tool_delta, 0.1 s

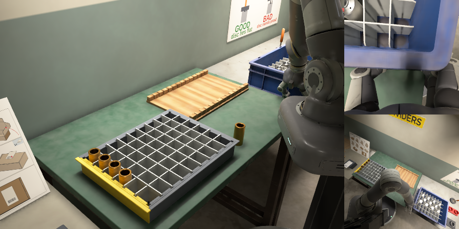R 546 655 1245, 24 94 23, 75 -3 -66, 53, tips 0 -38 175, 30 98 175, 0 38 179, -30 97 175. Base. Camera 1501, 1 51 86, 100 -2 0

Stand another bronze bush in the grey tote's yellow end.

R503500487500500500485t500522494i500501500m500460485r500497501 B500500500
